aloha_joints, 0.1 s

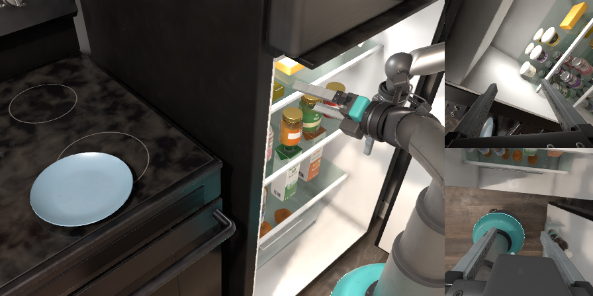R joints 6 21 -47 76 20 -66 40, 252 -120 772, 0 0 -100, 0 -100 0, 80. L joints -40 36 -30 121 91 42 55, 281 169 1038, 97 -1 -23, -18 -63 -76, 80. Torso joints 470. Camera -154 787 1571, 55 -49 -67, -66 -75 0
[-0.696, 0.629, -0.523, 2.117, 1.597, 0.730, 0.954, 1.00, 0.098, 0.358, -0.828, 1.324, 0.343, -1.145, 0.695, 1.00, 0.470]

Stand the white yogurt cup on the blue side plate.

[-0.701, 0.631, -0.520, 2.126, 1.602, 0.727, 0.946, 1.00, 0.099, 0.365, -0.834, 1.336, 0.348, -1.151, 0.701, 1.00, 0.461]
